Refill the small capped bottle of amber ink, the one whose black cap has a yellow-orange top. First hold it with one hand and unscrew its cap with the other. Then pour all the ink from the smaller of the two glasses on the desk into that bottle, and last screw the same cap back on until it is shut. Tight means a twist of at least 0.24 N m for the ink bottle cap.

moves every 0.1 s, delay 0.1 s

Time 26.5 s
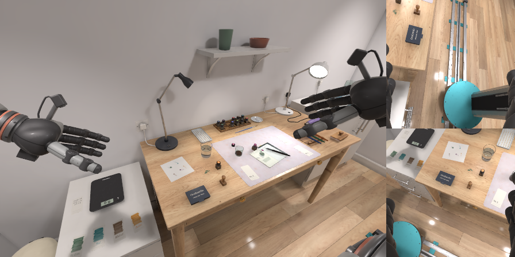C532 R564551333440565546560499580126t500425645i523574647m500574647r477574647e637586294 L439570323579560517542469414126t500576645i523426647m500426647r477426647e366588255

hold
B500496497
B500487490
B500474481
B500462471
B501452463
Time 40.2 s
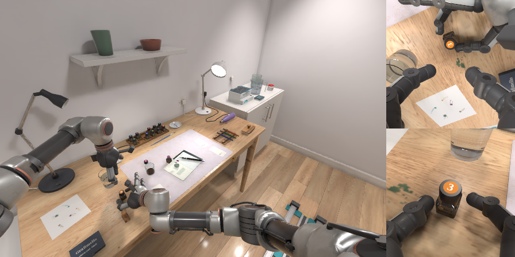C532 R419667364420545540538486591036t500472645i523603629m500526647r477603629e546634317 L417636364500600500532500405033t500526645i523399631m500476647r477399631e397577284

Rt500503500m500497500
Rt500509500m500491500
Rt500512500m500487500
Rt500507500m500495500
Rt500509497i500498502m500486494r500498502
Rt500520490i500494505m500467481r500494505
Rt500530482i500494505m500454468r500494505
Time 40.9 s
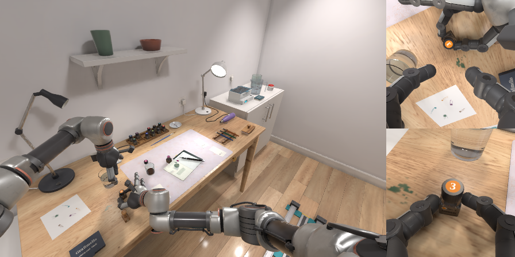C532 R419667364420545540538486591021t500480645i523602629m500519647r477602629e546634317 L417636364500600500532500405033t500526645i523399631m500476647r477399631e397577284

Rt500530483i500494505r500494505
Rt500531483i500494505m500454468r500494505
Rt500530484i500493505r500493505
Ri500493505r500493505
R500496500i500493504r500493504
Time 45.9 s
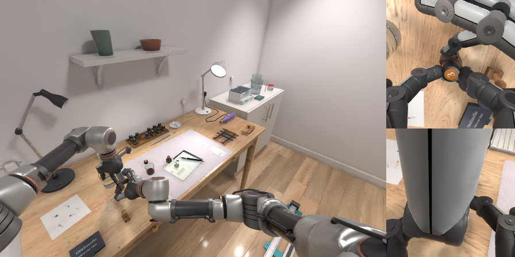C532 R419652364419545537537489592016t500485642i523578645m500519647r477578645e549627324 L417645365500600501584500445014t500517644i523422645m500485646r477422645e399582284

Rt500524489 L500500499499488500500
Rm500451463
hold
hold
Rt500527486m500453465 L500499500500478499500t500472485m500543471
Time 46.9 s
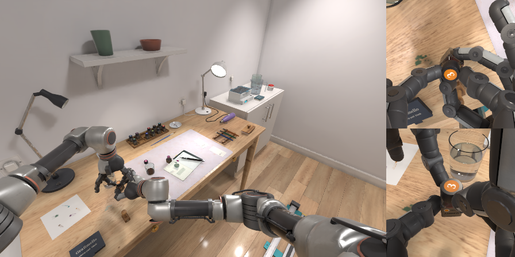C532 R419652364420545538538489592017t500483644i523578645m500517646r477578645e549627324 L417645365500600500596500530015t500517644i523422645m500485646r477423645e399582284

R500500500 L500499500500449500500t500486495m500523489
L501500500500449500500t500487495m500522490
L501500500500449500500t500487495m500521491
L500500500500453500500t500491497m500515494
L500500500500471500500t500497499m500505498
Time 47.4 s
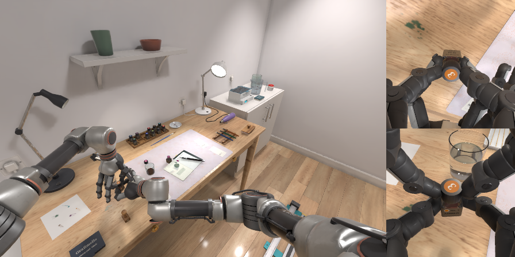C532 R419652364420545538538489592017t500483644i523578645m500517646r477578645e549627324 L418645365500600500529500596016t500518645i523422645m500485647r477423645e399584283

Lt500501500m500499500
Lt500501500m500499500
L500500500500500500500t500502500m500499500
Lt500502500m500498500
Lt500503500m500497500
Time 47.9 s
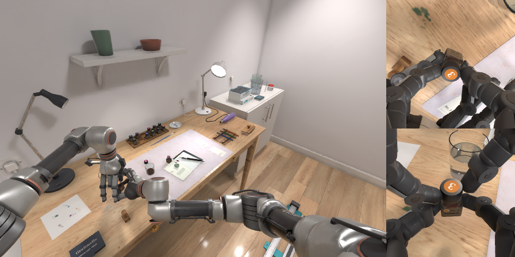C532 R419652364419545538538489592017t500483644i523578645m500517646r477578645e549628324 L418645365500600500504500600020t500520645i523422645m500482647r477422645e400584283

Lm500498500
Lt500500499
Lt500499500
L500500500500504500500t500499500
L500500500500523500500
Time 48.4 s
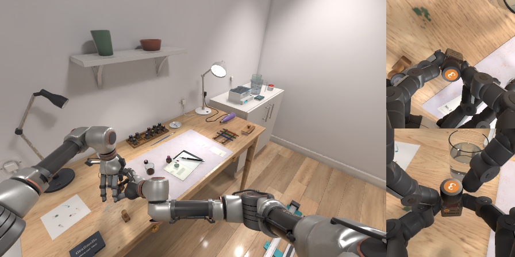C532 R419652364419545538538489592017t500483644i523578645m500517646r477578645e549627324 L418645365500600500504500600024t500522645i523422645m500480647r477422645e400584283

L500500500500543500500
L499500500500552500500i500488493m500499500r500488494
L499499500500553500500t500501500i500486492r500486493
L499500500500553500500i500485491r500485491
L500500501500554500500i500487491r500489492
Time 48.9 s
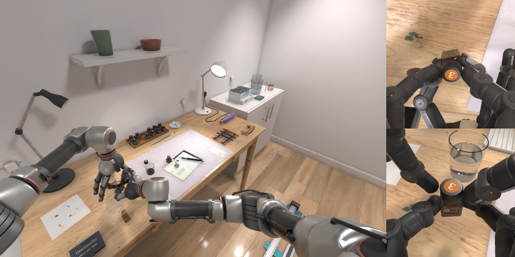C532 R419652364420545538538489592017t500483644i523578645m500517646r477578645e549628324 L417645364500600500571500570024t500522645i523414641m500480647r477413641e399583283

L500500501500554500500i500490493r500490492
L500500500500554500500i500492494r500492494
L500500500500554500500r500495496
L500500500500553500500i500498498r500497498
L501500501500553500500
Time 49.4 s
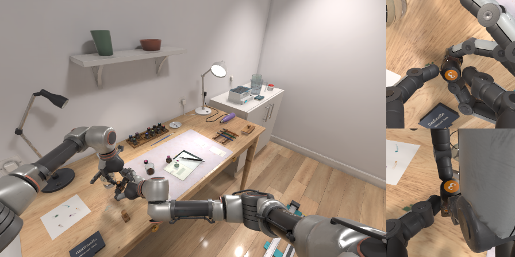C532 R419652364420545538538489592017t500483644i523578645m500517646r477578645e549628324 L417645365500600500597500475025t500522645i523398630m500479647r477398630e399581284

L500500501500554500500
L500499500500554500500e499501499
L500500500500550500500
L500500500500531500500
hold
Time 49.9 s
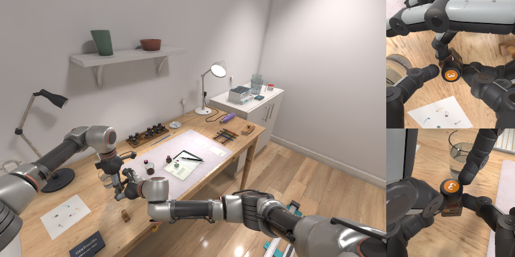C532 R419652364420545538538489592017t500483644i523578645m500517646r477578645e549628324 L417645365500600500531500405025t500522645i523398629m500479647r477398629e399581284

L500500500
hold
hold
hold
Lt500498500m500504499
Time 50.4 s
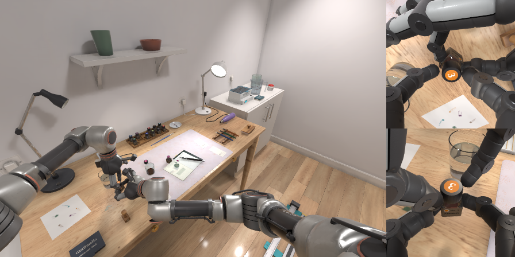C532 R419652364420545538538489592017t500483644i523578645m500517646r477578645e549628324 L417645365500600500522500403025t500522645i523398629m500479647r477398629e399581284

Lt500495500m500506499
Lm500505500
Lt500499500m500501500
Lt500489496i500503502m500517493r500502502
Lt500479490i500506505m500532482r500505504
L500500500500497500500t500475488i500506505m500536479r500506505
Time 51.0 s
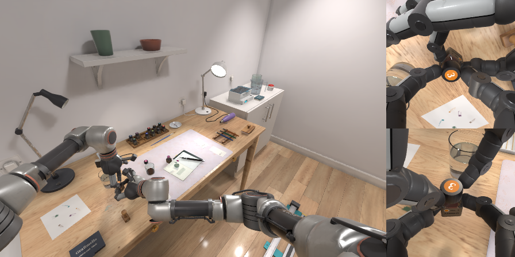C532 R419652364420545538538489592017t500483644i523578645m500517646r477578645e549628324 L417645365500600500522500403018t500520645i523399630m500484646r477398630e399581284

L500500500500478500500t500477489i500506505m500533481r500506505
L500500500500457499500t500477489i500506505m500533481r500506505
L500499500500448499500i500507505r500506505
L499499500500446500500t500476489i500507504m500534481r500506504
L500499500500446500500i500507504r500504503
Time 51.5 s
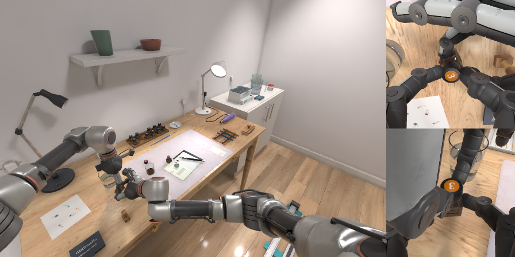C532 R419652364420545538538489592017t500483644i523578645m500517646r477578645e549627324 L417645365501600500569500428015t500518644i523408637m500485645r477407637e399581284

L500499499500446500500i500507504r500503502
L500499499500446500500i500507504r500503502
L500499500500446500500t500477489i500507503r500501501
L500500500500446500500e501505499
L500500499500447500500t500478490i500504502m500533482
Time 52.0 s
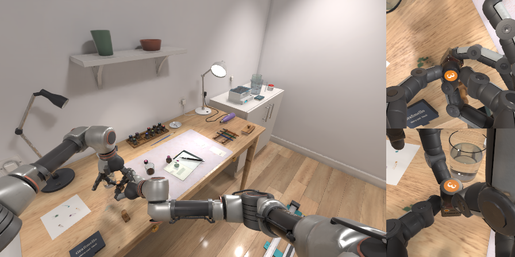C532 R419652364420545538538489592017t500483644i523578645m500517646r477578645e549627324 L417645365500600500597500523015t500518644i523419644m500485646r477412641e399582284

L500499499500447500500
L500499500500446500500
L501499500500446500500t500479490
L501499500500450500500t500484493m500525488
Rt500527487m500453464 L500499500500469500500t500494498m500509497
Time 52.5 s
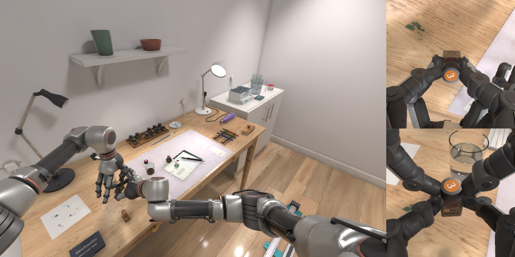C532 R419652364420545538538489592017t500483644i523578645m500517646r477578645e549627324 L417645365500600500531500595015t500518644i523423645m500485646r477412641e399583283

Lt500501500m500499500r500499500
L500500500t500501500
L500500500500500500500t500502500m500499500
hold
L500500500500504500500m500500499r500501501
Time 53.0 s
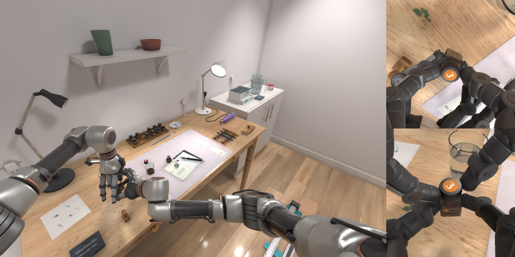C532 R419652364420545538538489592017t500482644i523578645m500516646r477578645e549627324 L417645365500600500504500600021t500520644i523423646m500482646r477412641e399583283

L500500500500523500500
L500500500500543500500r500501501
L499500500500552500500
L499500500500553500500
L500500501500554500500r500499500
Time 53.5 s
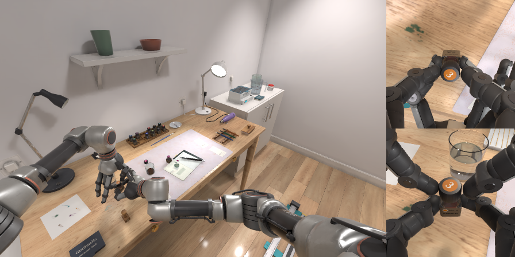C532 R419652364420545538538489592017t500482644i523578645m500516646r477578645e549627324 L417645365500600500555500583022t500521644i523423646m500481646r477413641e399583283

L500500501500554500500
Rt500529486m500454466 L501500500500554500500
L500500500500553500500m500501500
L499500500500553500500
L500500501500554500500
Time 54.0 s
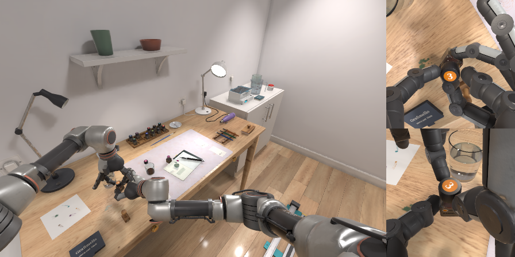C532 R419652364420545538538489592017t500482644i523578645m500516645r477578645e549627324 L417645365500600500600500496022t500521644i523423646m500481646r477413642e399581284

L500500501500554500500e502502500
L501500500500554500500
L500500500500554500500
L500500500500550500500
L500500500500530500500t500499499
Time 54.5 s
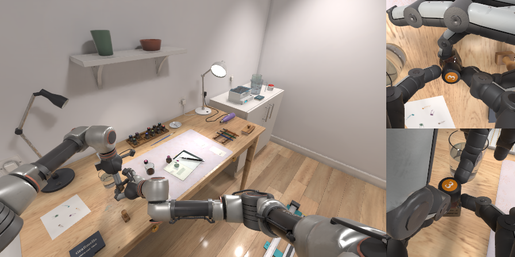C532 R419652364420545538538489592017t500481644i523578645m500516645r477578645e548627324 L417645365500600500548500412022t500521644i523423646m500482646r477414642e399581284

L500500500500510500500
hold
hold
L499500500t500498500i500499500
L498500499t500502501i500475483m500501501r500485489
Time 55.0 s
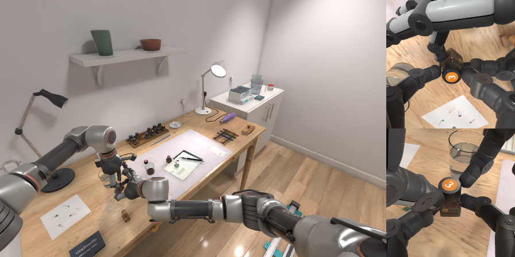C532 R419652364420545539538489592017t500481644i523578645m500516645r477578645e548627324 L418645365500600500522500402021t500521644i523423645m500482646r477414642e399581284

L498500499i500475484m500503501r500484487
Lt500498500m500503499r500487490
Lt500486496i500497498m500519492r500497498
Lt500474489i500505504m500535480r500506504
L500500500t500468483i500506505m500543471r500506505
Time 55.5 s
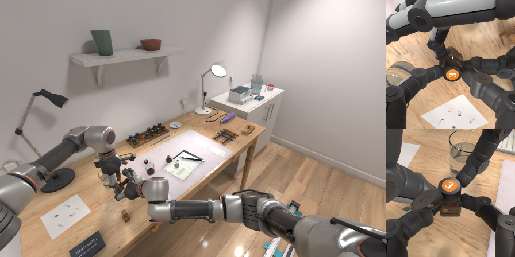C532 R419652364420545538538489592017t500481644i523578645m500516645r477578645e549628324 L417645365500600500522500403018t500520644i523399630m500485645r477399630e399581284

L500500500500497500500t500470484i500506505m500541473r500507505
L500500500500478500500t500471485i500506505m500539475r500503502
L500499500500458500500t500473487i500507505m500537477r500502502
L499498500500449500500t500474487i500505503m500536478
L499498500500447500500t500475488i500503502m500536479r500499499
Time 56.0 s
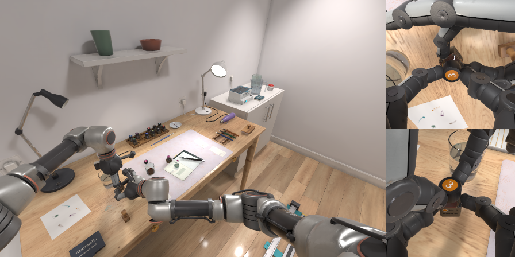C532 R419652364420545538538489592017t500481644i523578645m500516645r477578645e549627324 L417645365500600500553500415015t500518644i523408638m500486645r477412640e399581284

L500499500500447500500i500504502m500535479
L500499500500447500500i500505503r500503501
L500498500500447500500t500476489i500504502m500535480r500504502
L500498500500447500500i500504502m500534480r500505503
L500498500500448500500t500477489r500506503
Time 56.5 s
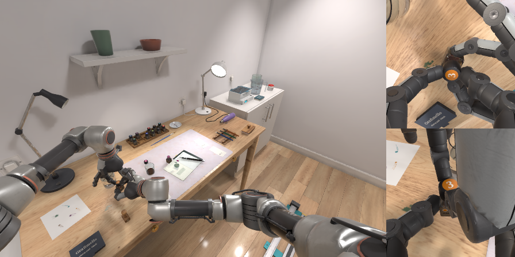C532 R419652364419545538538489592017t500482644i523578645m500516645r477578645e548627324 L417645364500600500600500500015t500518644i523415642m500486645r477414641e398582283

L500498500500448500500t500478490i500503502m500533481e500503499
L500498500500447500500i500503501m500532482
L500498500500447500500r500503501
Rt500529485m500454467 L500498500500447500500t500479491r500503501
L500498500500451500500i500502501m500532482
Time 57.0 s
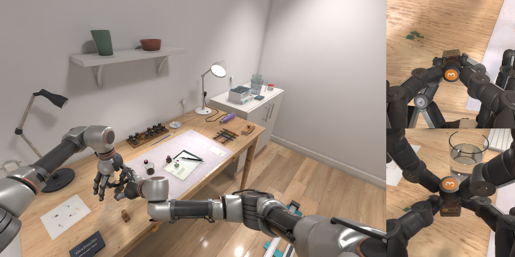C532 R419652364419545538538489592017t500481644i523578645m500516645r477578645e548627324 L417644364500600500554499584015t500518644i523420644m500485646r477420644e398583283

L500499500500470500500t500480491m500531483
L500500500500489500500
hold
hold
L500495500
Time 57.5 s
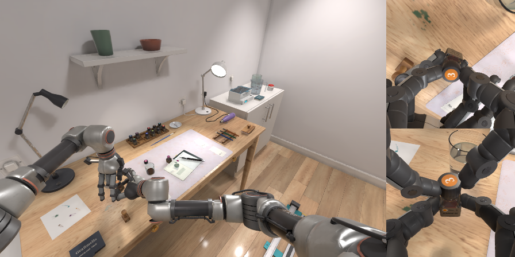C532 R419652364420545538538489592017t500481644i523578645m500516645r477578645e548627324 L417644364500600501508499600015t500518644i523422645m500485646r477422645e398583283

R500500500m500455468 L499489500
R500504500t500527486m500457470 L494483498500499500500
R500509500t500527487m500458472 L487480495500497500500
R500516500501500500500t500526488m500459473 L474484490499494500500
R500523499502500499500 L462490485499492500500e473502483
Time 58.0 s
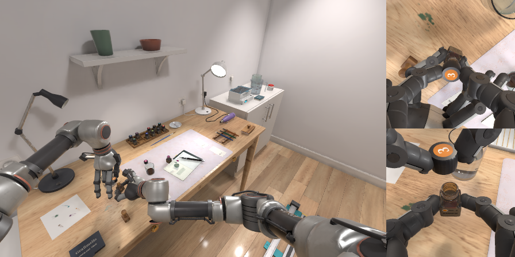C532 R419654364420545538538489592017t500481644i523578645m500516646r477578645e548628323 L414637363500600501506499600015t500518644i523422645m500485646r477422645e394580282

R500525499502500499500t500525488m500459474 L456494483500490500500
R499523499502500499500 L455495483500489500500
R500516500 L456494482500490500500
R501509500 L458494483500490500500
R500504500m500460474 L464495486499491500500
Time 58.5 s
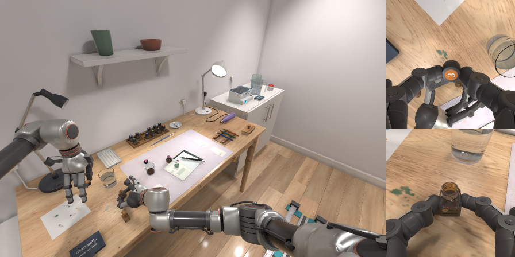C532 R419666364420545540538486592017t500481644i523578645m500516646r477578645e546634317 L391633354500600501488499599015t500518644i523422645m500485646r477422645e379581271

L471497489499493500500
L480498492500495500500
Rt500519492m500468483 L488499495
Rt500507498m500488496 L494499498500499500500
Rt500499500m500500501
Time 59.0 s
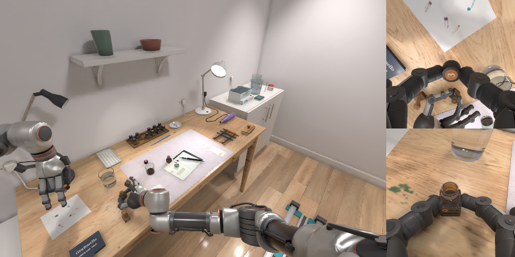C532 R419667364420545540538486592017t500481644i523578645m500516646r477578645e546634316 L377631348500600501477500597015t500518644i523422645m500485646r477422645e372580265

Rt500499500m500501500
Rt500498499m500501499
Rt500498500m500501499
Rt500494500i500504498m500505500r500505498
Rt500494500i500514492m500507500r500510495
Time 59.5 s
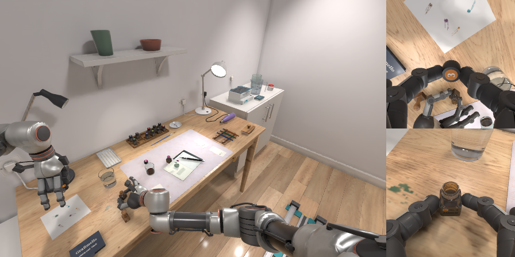C532 R419667364420545540538485592023t500478644i523578645m500519646r477578645e546634316 L377631348500600500476500597015t500518644i523422645m500485646r477422645e372579265

Ri500514492r500518489
Ri500513491m500503500r500515490
Ri500512491r500511492
Ri500510493r500508493
hold
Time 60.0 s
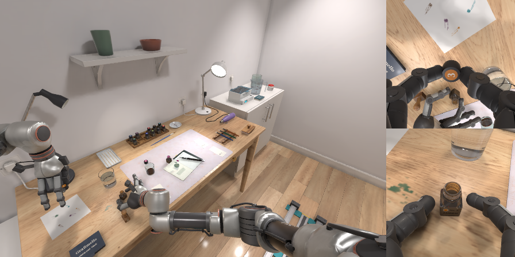C532 R419667364420545540538486592035t500473644i523595635m500526646r477597634e546634316 L377631348500600500476500597015t500518644i523422645m500485646r477422645e372579265

Ri500503497
Rr500502498
R500499500t500496500i500501499m500504500
R501495500t500494500m500506500
R503490499
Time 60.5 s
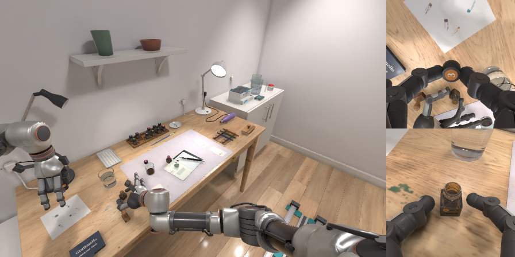C532 R419667364420545540538486592037t500472644i523602629m500526646r477602629e546634316 L377631348500600500476500597015t500518644i523422645m500485646r477422645e372579265

R505480498e510491512
R508471498500501500500e513488515
R514467504499505500500 L500500500
R518469510498510500500t500496500m500503500
R519480517498514501500t500491500m500509500
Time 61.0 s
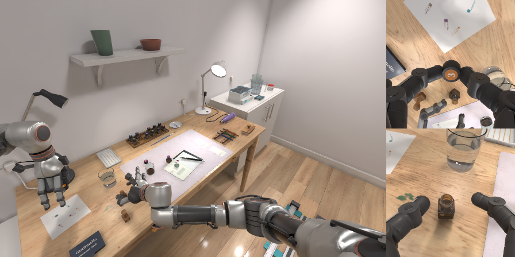C532 R423655364422545542541486590047t500467644i523602629m500532646r477602629e551630321 L377631348500600500476500597015t500518644i523422645m500485646r477422645e372579265

R519491521498516501500t500488500m500512500e501506494
R518496522498517501500e497506493
R518498523498517501500e494506492
R518498523497517501500e492506493
R518498522497518500500e490505494
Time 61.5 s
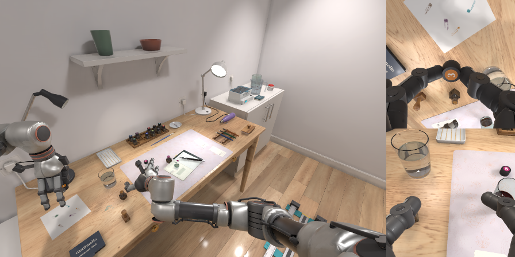C532 R434648376436546561566491575069t500456645i523602629m500543646r477602629e552633319 L377631348500600500476500597015t500518644i523422645m500485646r477422645e372580265

R518498522498518500500e489503495
R517498523498517501500e488502496
R514502523498515501500e487501498
R509506522499512500500e486499500
R503508517500508500500
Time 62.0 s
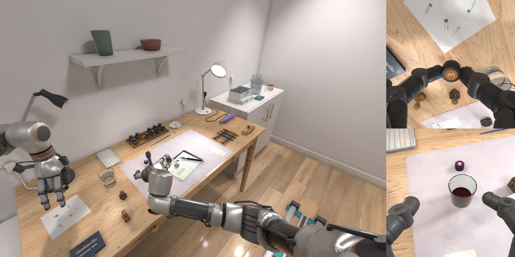C532 R444648389457549576586496551071t500455644i523602629m500544646r477602629e546634317 L377631348500600500476500597015t500518644i523422645m500485646r477422645e372580265

R499508510500503500500
R498504504
hold
R500500500
hold
